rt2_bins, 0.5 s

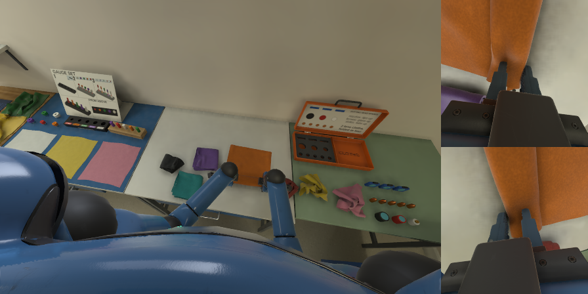R 431 -167 821, 20 0 -98, 98 0 20, 24. L 428 25 820, 19 0 -98, -98 0 -19, 25. Base. Head 10 58. Camera 96 12 1688, 52 9 -85, 17 -98 0

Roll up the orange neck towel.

0 132 128 130 128 138 128 231 132 128 130 128 138 128 234 128 128 128 128 128
